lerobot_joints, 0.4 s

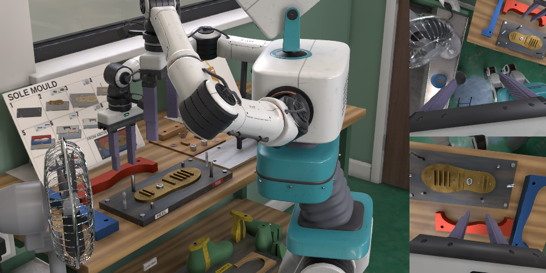R joints 96 9 -103 67 -79 82 84, 537 -32 92, 0 0 -100, 46 89 0, 47. L joints 144 65 -100 115 -51 115 -124, 301 300 359, 0 0 -100, 0 -100 0, 128. Torso joints 337. Base. Camera -152 1599 887, 25 -89 -38, -97 -26 -1
{"right_j1.pos": 96.4, "right_j2.pos": 8.6, "right_j3.pos": -103.0, "right_j4.pos": 66.6, "right_j5.pos": -79.2, "right_j6.pos": 81.8, "right_j7.pos": 83.5, "right_grip.pos": 37, "left_j1.pos": 143.9, "left_j2.pos": 65.1, "left_j3.pos": -99.8, "left_j4.pos": 114.6, "left_j5.pos": -51.1, "left_j6.pos": 115.1, "left_j7.pos": -123.5, "left_grip.pos": 100, "t1.pos": 336.5, "forward.pos": 0.0, "left.pos": 0.0, "turn_left.pos": 0.0}

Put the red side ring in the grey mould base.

{"right_j1.pos": 94.2, "right_j2.pos": 9.1, "right_j3.pos": -101.6, "right_j4.pos": 62.4, "right_j5.pos": -81.2, "right_j6.pos": 82.1, "right_j7.pos": 45.4, "right_grip.pos": 44, "left_j1.pos": 143.9, "left_j2.pos": 65.1, "left_j3.pos": -99.8, "left_j4.pos": 114.6, "left_j5.pos": -51.1, "left_j6.pos": 115.1, "left_j7.pos": -123.5, "left_grip.pos": 100, "t1.pos": 336.5, "forward.pos": -0.1, "left.pos": 0.0, "turn_left.pos": 0.0}
